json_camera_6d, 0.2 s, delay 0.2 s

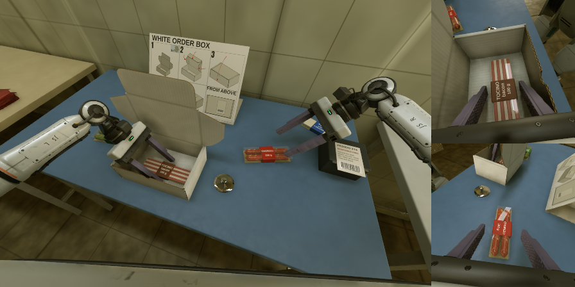R 232 -6 567, -68 47 56, -3 -78 62, 86. L -175 87 577, 57 65 51, -32 75 -58, 75. Base. Head 3 52. Camera 527, 0 -62 -78
{"right": {"position": [0.232, -0.006, 0.567], "rotation": [-0.730, -0.407, -0.548, -0.028, -0.784, 0.620], "gripper": 0.086}, "left": {"position": [-0.175, 0.087, 0.577], "rotation": [0.755, -0.169, -0.633, -0.323, 0.745, -0.584], "gripper": 0.075}, "base": [0.000, 0.000, 0.000], "head": [0.049, 0.902]}

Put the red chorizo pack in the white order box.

{"right": {"position": [0.213, 0.016, 0.595], "rotation": [-0.730, -0.408, -0.548, -0.028, -0.784, 0.620], "gripper": 0.086}, "left": {"position": [-0.175, 0.087, 0.577], "rotation": [0.756, -0.169, -0.633, -0.322, 0.745, -0.584], "gripper": 0.075}, "base": [0.000, 0.000, 0.000], "head": [0.049, 0.902]}
